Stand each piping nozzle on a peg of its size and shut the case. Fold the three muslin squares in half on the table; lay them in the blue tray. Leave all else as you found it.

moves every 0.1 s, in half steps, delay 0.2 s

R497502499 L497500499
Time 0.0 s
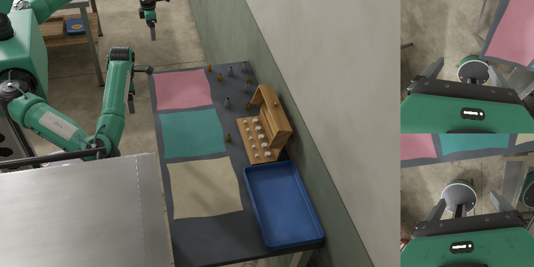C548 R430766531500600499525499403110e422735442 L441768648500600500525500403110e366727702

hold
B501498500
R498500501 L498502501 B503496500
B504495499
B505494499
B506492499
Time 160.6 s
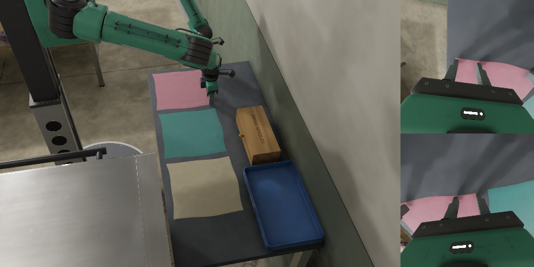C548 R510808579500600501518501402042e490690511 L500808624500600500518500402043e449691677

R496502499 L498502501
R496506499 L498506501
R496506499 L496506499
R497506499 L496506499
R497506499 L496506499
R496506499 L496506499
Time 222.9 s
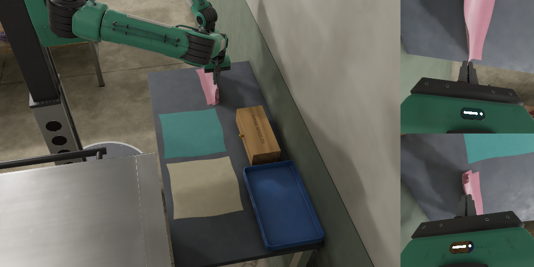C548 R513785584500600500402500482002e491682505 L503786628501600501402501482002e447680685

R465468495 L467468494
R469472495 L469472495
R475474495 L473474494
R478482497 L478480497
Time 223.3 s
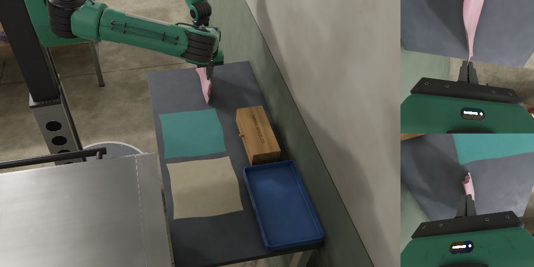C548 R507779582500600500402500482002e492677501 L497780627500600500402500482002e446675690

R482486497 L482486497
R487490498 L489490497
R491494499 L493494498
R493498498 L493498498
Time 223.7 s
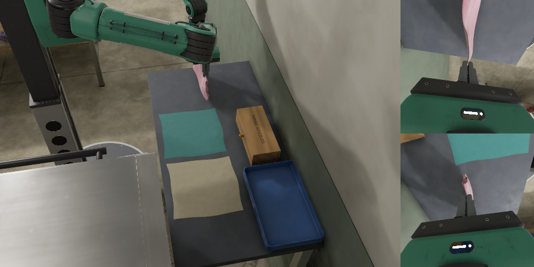C548 R504775582500600500402500482002e492675500 L494776626500600500402500483002e445673692

hold
hold
hold
hold
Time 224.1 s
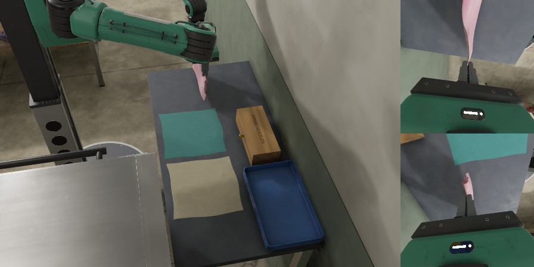C548 R503775582500600500402500482002e492675499 L494776626500600500402500483002e445672692

hold
R495502497
hold
hold
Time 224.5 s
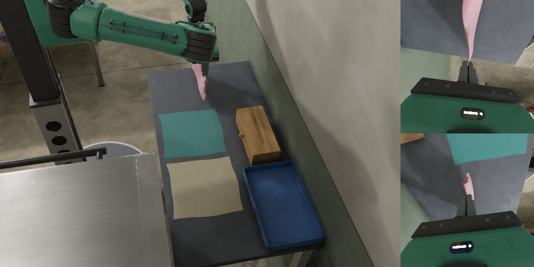C548 R503775582500600500402500482002e492675499 L494776626500600500402500483002e445672692

hold
hold
hold
hold
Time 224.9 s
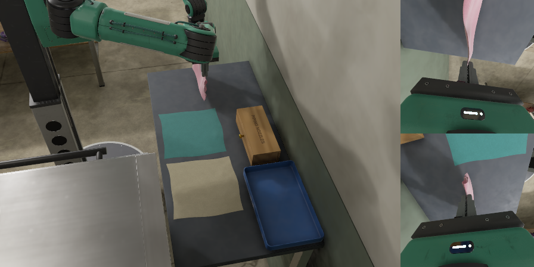C548 R503775582500600500402500482002e492675499 L494776626500600500402500483002e445672692

R498504501 L497504499
R498508501 L498508501
R497516499 L498514501
R500522500 L500520500
R506528500 L506528500
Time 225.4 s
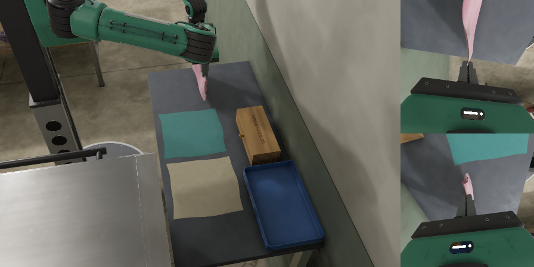C548 R504776582500600500402500482002e492676500 L494777626500600500402500482002e445673692

R513532500 L513532502
R520532502 L520532504
R525530505 L525530507e514528466
R527530504 L527528506501500497500e514532464
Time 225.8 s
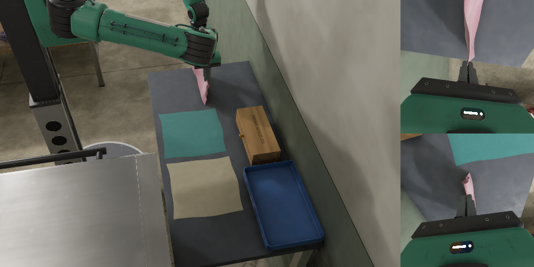C548 R508784582500600500402500482002e491680502 L498785627499600500402499482002e446678689

R528530503 L529528505e513538462
R527530504 L527530506
R527530504 L527530506
R529530505 L527528506
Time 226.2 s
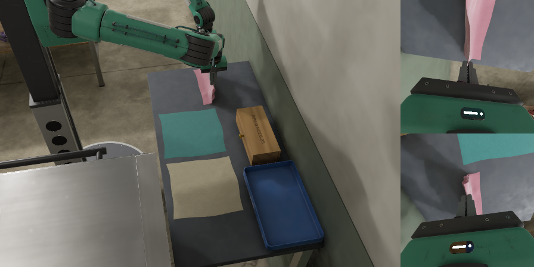C548 R514790583500600500402500482002e491685506 L504790628500600500402500482002e448682684

R527530506 L527528504
R527530504 L529528505
R528528503 L529528505
R528530502 L527528506
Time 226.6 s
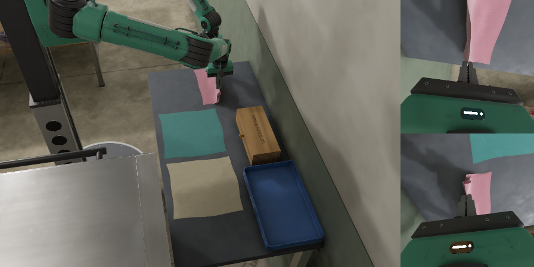C548 R521796585500600500402500482002e490690511 L511797629500600500402500482002e449688679

R526528502 L527526506
R525528505 L527524504
R526526502 L525524505
R522522503 L521520506
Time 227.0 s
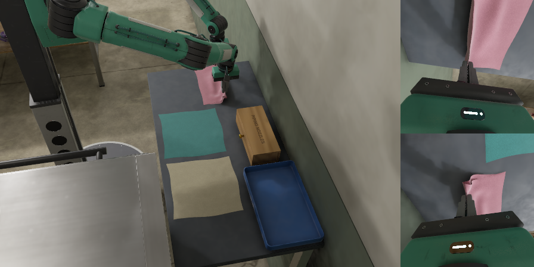C548 R529803586500600500402500482002e488695516 L519804630500600500402500482002e450695672

R520516502 L518514505
R513510502 L516508503
R511508501 L511506501
R508504499 L505502503
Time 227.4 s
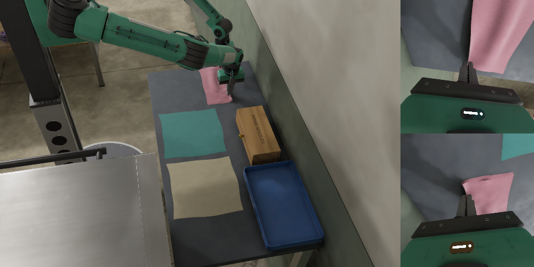C548 R533807587500600500402500482002e486699521 L524807631500600500402500482002e450699666

R506502498 L503498501
hold
hold
hold
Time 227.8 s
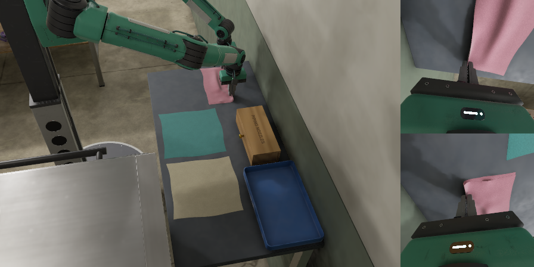C548 R535807587499600500402500482003e486700522 L525808632500600500402500482002e450701663

hold
L496498499
R499500498 L496500499
L494500500
R499500498499502498521 L494498500502500499522
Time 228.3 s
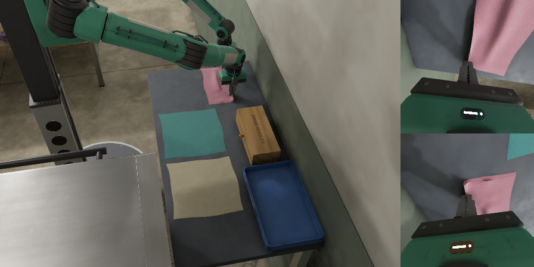C548 R535807587499600500402500482003e486700522 L525809631500600500402500482002e450701663

R497500499
L494498500
L494494500
hold
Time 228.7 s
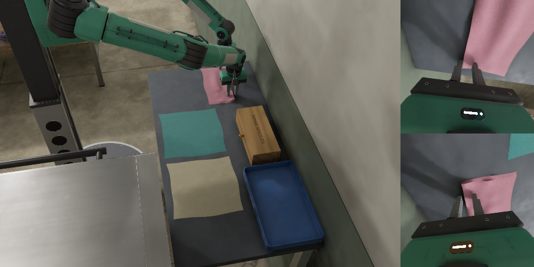C548 R535808587500600500402500483024e486700523 L525809632500600500402500482024e450701663

hold
hold
hold
hold
hold
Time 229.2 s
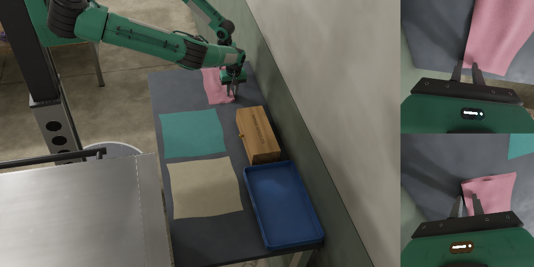C548 R535807587500600500402500483024e486700522 L525809632500600500402500482024e450701663

R496498499 L494494500
R496500499 L494496500
R496502499 L494498502
R496502499 L494500500
R495502497 L494500500
R495502497 L494500500
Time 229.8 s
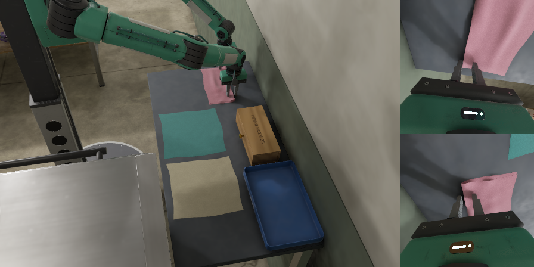C548 R535808587500600500402500483024e486701523 L525809632500600500402500482024e450701663

hold
R496500499 L491498499
R491502499 L489500497
R487502498 L487500498
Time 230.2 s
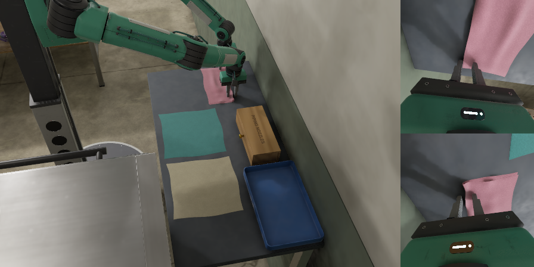C548 R535809587500600500402500483024e485701523 L525810632500600500402500482024e450702662

R486502496 L485498499
R486500496 L487498500
L491500499
hold
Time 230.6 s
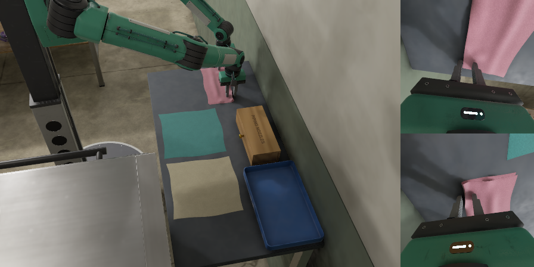C548 R534809587500600500402500482024e486700522 L524810631500600501402500482024e450702664

R496502499
hold
hold
L494494500
L491492499
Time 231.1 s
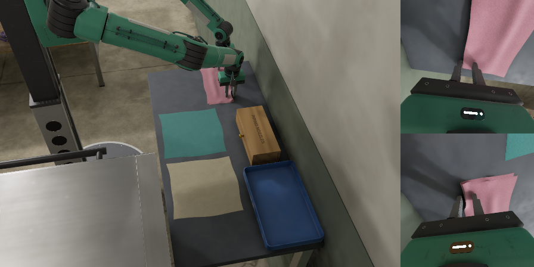C548 R533809587500600500402500483024e486701522 L524810631500600501402500482024e450702664

L489492497
L484494497
hold
hold
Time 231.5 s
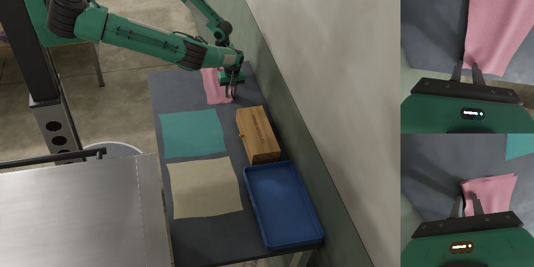C548 R533809587500600500402500483024e486701522 L522809631500600501402500482024e449701666

hold
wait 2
L496502499
L496504499
L494502500
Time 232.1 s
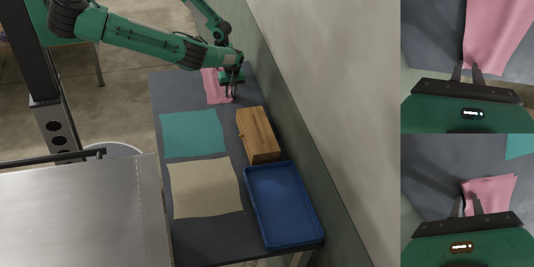C548 R533809587500600500402500483024e486701522 L522809631500600501402500482024e449701666

L494500502
L496500501
L494502500500500500504
L492502501
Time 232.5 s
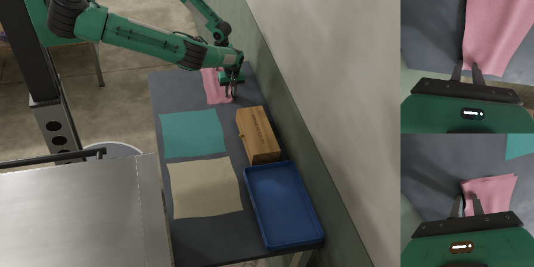C548 R533809587500600500402500483024e486701522 L522810631500600500402500482024e449701665

L491500499500500500507
L489500499
hold
hold
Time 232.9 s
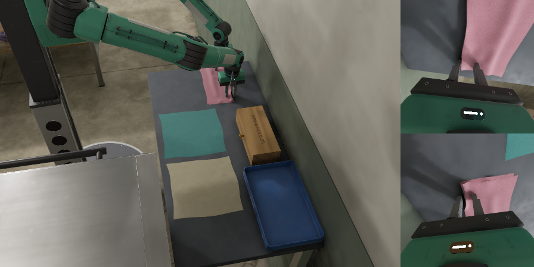C548 R533809587500600500402500483024e486701522 L521810631500600500402500482032e449701666

hold
hold
L496500499501500497505
L498500501
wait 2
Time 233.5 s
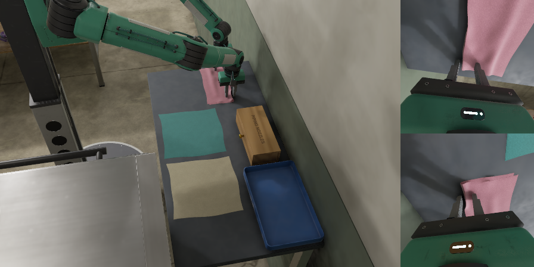C548 R533809587500600500402500483024e486701522 L522810631500600500402500482037e449701666

hold
R496496499 L496496499
R496484499e486504536 L496482499e501506458
R496466499e485486538 L496464499e502488455
R494454500e485478538 L494454500e502478455
R493456498e486482536 L491458499e503482457
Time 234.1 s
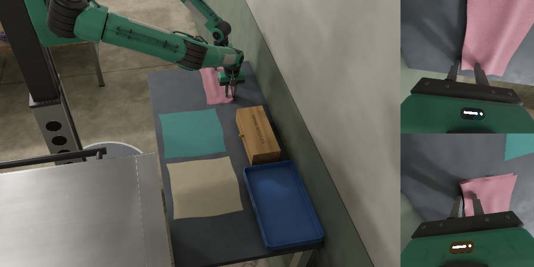C548 R533806587500600500402500483024e486696522 L522808631500600500402500482037e449697666

R495468497e487492538 L494468500e503494457
R497486499 L496484499
hold
hold
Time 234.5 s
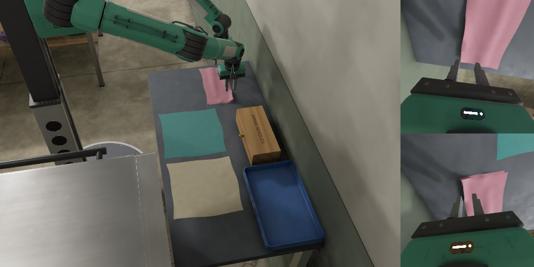C548 R533799587500600500402500483024e486690522 L521800631500600500402501482037e449691666

L496494501
hold
R493496498
R491494497 L489494499
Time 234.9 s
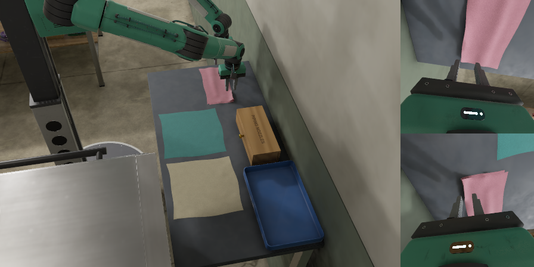C548 R533799587500600500402500483024e486690522 L522800631500600500402500482037e449691666

R486492496499498498505 L484492497
R475488495 L475488493500502500500
R464484493 L462484491
R448486489 L448486489
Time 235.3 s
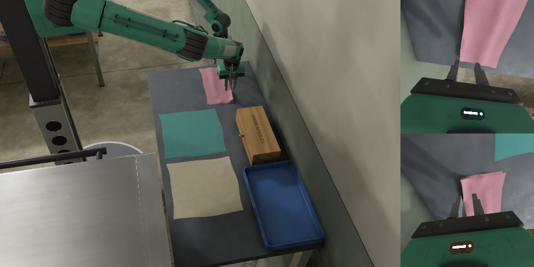C548 R530797586500600500402500482029e487688519 L519799630500600500402500483037e448689669

R433492488498502501500 L439492486501502502500
R424496485 L428498485e495502510
R419498482500504500503 L424500485500502500500e495498512
R414500481 L421502483500504500500e492502513
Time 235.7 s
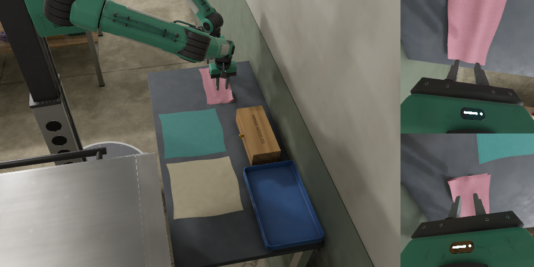C548 R519795584500600500401500483029e488685512 L508797628500600500401500483037e446686678

R412502482500504500500 L419502482e491508511
R413502484 L419502482500504500500e491508511
R413500484500502500500 L421502483500504500500e490510509
R412500482500504500500 L421502483501504502500e490510507
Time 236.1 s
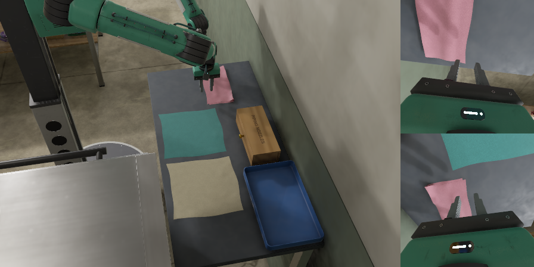C548 R501796580501600500401501486032e488684505 L492797624500600500401500486037e444683684

R412502482499504503500 L419502482499504503500e492510507
R412502482499502503500 L419502482
R414502481500502500500 L419502484500504500500
R417500483500504500500 L422502485
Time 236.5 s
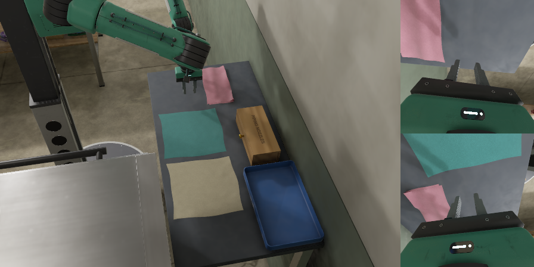C548 R483796576501600500401500488032e487686501 L475797620500600500401500488037e441684688

R419502484e494516500 L426502486501502502497
R428502485500502500500e495512504 L435502487501502502500
R439502488498502501500 L446504488501504502500
R452502488498502501500 L455504489
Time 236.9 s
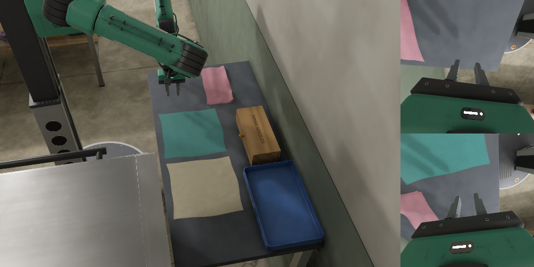C548 R465795573501600500401501490032e485689498 L459796617500600500400500490037e438687691

R462502491500502500503 L463502491e503504495
R473502494 L473500496e504500494
R482502495 L484502497
L489502499500502500500
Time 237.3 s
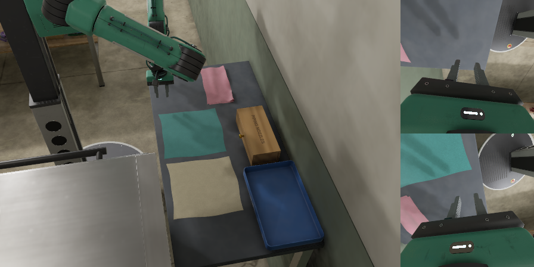C548 R456796570501600500400501492035e483692497 L450796615500600500400500492034e438688691

hold
hold
hold
hold
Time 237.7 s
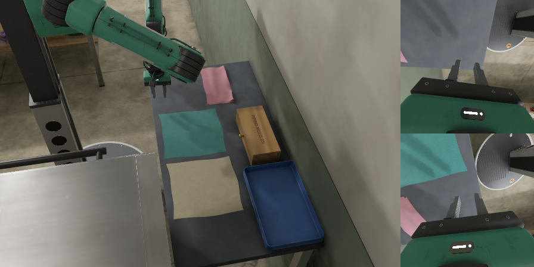C548 R455796570501600500400501492035e483693497 L449797615500600500400500493034e437688691

hold
B501497501
B502490502
R497502497 B504479504
B507468506
B510458508
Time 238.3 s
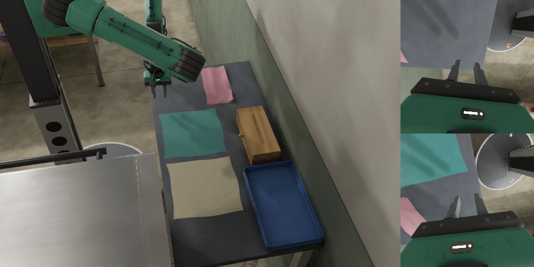C548 R456795569501600499400501491035e486693494 L450797614500600499400500492034e439688687

B512450509
R499502496 B513444511
B513440512
B514438512
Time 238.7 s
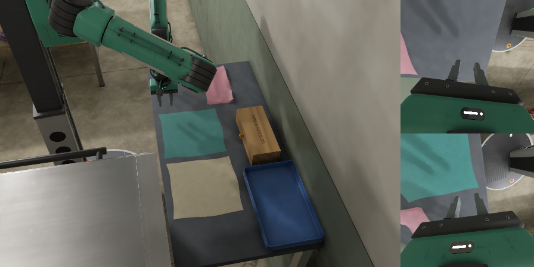C548 R467796550501600500401500488035e498692478 L460797595500600500401500489034e446688670

L496500499 B514437511
B514439511
B513443511
B512449510
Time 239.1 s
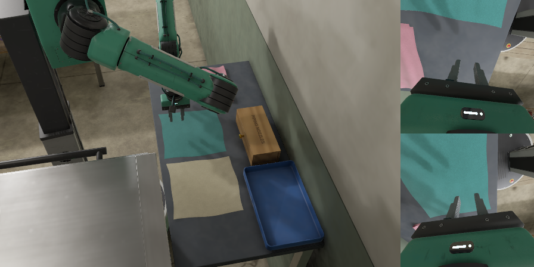C548 R480796527501600500401501485035e515693459 L472796572500600500401500486034e455688648

B510456509
B508465507
B505475504
B503486502
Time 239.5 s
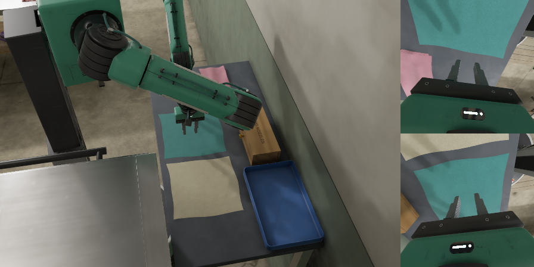C548 R491796516500600500402500482035e527693447 L481797560500600500401500483034e462688634

hold
hold
hold
hold
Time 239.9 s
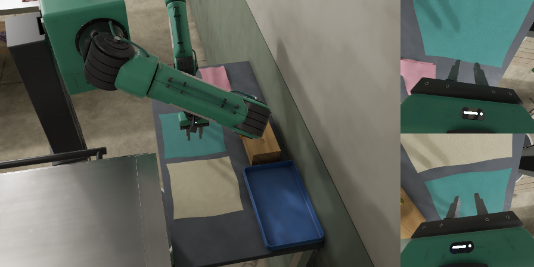C548 R493796511501600500402501482035e529693444 L483797555500600500402500483034e463688631

hold
hold
hold
hold
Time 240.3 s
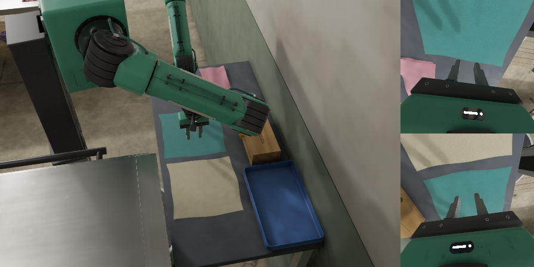C548 R493796511501600500402501482035e529693443 L483797555500600500402500483034e464688630

hold
hold
R497502499 L497502499
R499506496 L499506498
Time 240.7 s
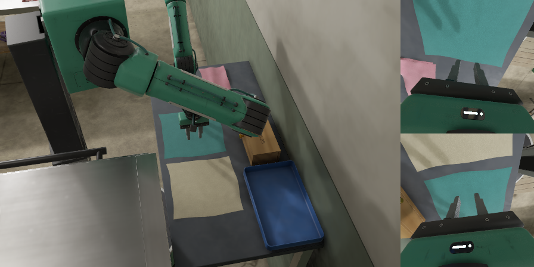C548 R493796512501600500402501482035e529693444 L483797556500600500402500482034e463688631

R499514496 L498514501
R499520498 L498520501
R499524496 L500526500
R498530494 L499528498
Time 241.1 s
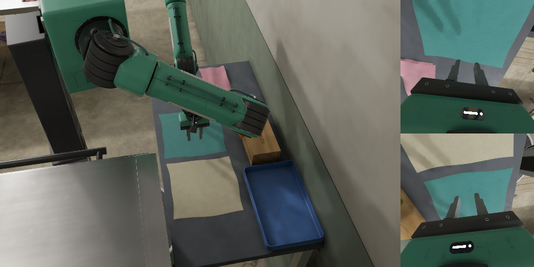C548 R494798511501600500402501482035e528694443 L484799555500600500402500482034e463690630

R498530494500502500500 L499528498
R499528496 L499526498
R497522499 L498524501
R496518499 L497518503
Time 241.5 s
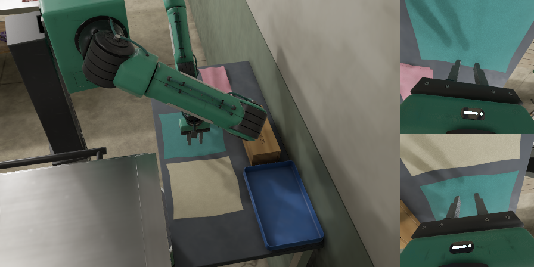C548 R494804510500600500402500482035e527697443 L484805555500600500402500482034e463694627

R498512501 L497512503
R498508501 L496508501
hold
hold
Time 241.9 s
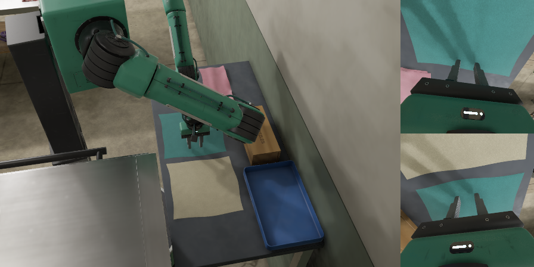C548 R494807510500600500402500482035e526699443 L484808555500600500402500482034e463695626

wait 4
R496498501
hold
hold
hold
